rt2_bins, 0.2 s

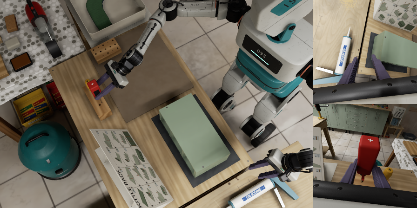R 772 -414 216, 84 -18 -51, -21 -98 0, 42. L 501 329 244, 34 -33 -88, 12 -92 38, 44. Base. Camera 944 314 1628, -22 -32 -92, -75 66 -5

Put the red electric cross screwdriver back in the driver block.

0 128 128 128 128 128 128 192 128 128 128 128 128 128 167 128 128 128
